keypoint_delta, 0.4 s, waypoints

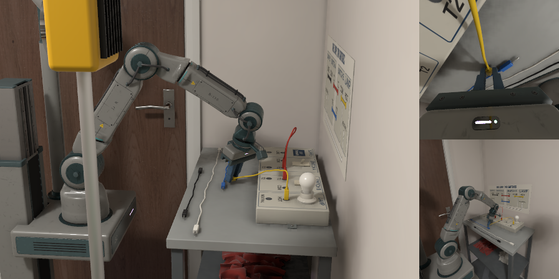R 69 599 1574, -23 94 25, -73 0 -68, 14. Base. Camera 1482, 0 29 96, 100 0 0

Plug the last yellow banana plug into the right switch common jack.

R490459510509510462533509478 B500500500
